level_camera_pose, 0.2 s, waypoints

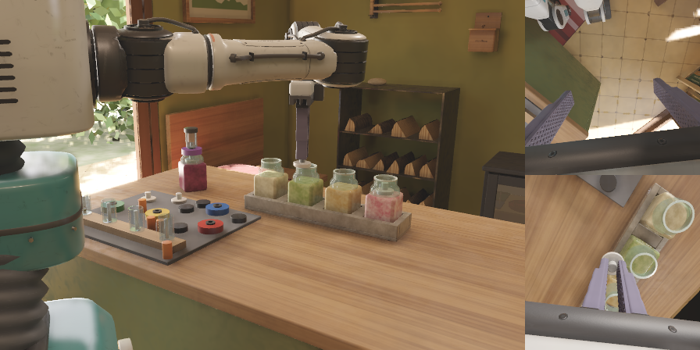R 91 266 1149, -1 100 0, 19 0 98, 15. L -668 149 839, 0 100 0, -94 0 -34, 128. Base. Camera 439, 0 27 96, 100 0 0
R523567537499600500519500598015 L333537460500600500406500466128 B500500500

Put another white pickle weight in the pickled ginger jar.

R535564538500600501520499598010
